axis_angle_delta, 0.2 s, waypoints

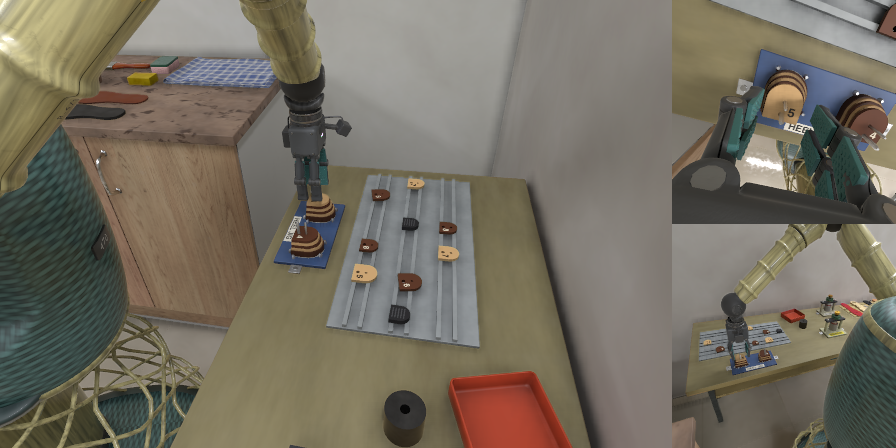R 544 232 80, 2 -1 -100, -28 -96 1, 53. Base. Camera 535 -573 591, 5 79 -61, 99 -10 -4

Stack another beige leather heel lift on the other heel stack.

position: 0.6 -1.9 2.1; rotation: 0.48 0.87 0.10 0.2
base: 0.0 0.0 0.0
